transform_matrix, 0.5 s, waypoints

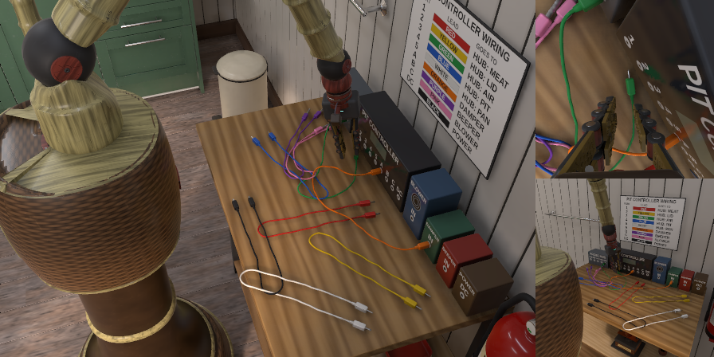R 683 73 55, 18 -10 -98, 86 -46 21, 25. Base. Camera 160 -952 1088, 19 68 -71, 96 -29 -3
matrix: 0.468 0.865 0.184 0.683 0.884 -0.457 -0.099 0.073 -0.001 0.208 -0.978 0.055; gripper: 0.025
base: 0.000 0.000 0.000

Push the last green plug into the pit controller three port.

matrix: 0.437 0.880 0.186 0.689 0.900 -0.427 -0.093 0.073 -0.003 0.208 -0.978 0.057; gripper: 0.022
base: 0.000 0.000 0.001
